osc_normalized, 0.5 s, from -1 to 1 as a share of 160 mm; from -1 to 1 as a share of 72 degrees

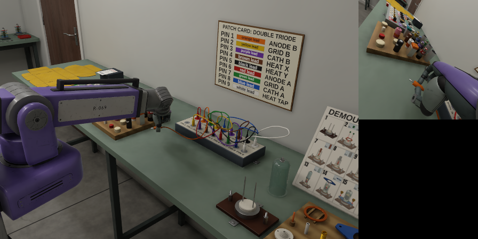R 607 36 68, 3 4 -100, 73 68 5, 0, tips 18 37 104, 19 59 103, 7 33 70, -8 29 64, -17 31 56. Base. Camera -299 -803 708, 70 56 -43, 63 -78 1

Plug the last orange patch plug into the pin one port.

[0.427, 0.036, 0.236, -0.247, -0.263, 0.014, 1.00, 0.000, 0.000, 0.000, 0.000, 0.000, 0.000, 0.000, 0.000, 0.000, 0.000, 0.000, 0.000, 0.000, 0.000, 0.000, 0.000, 0.000, 0.000]
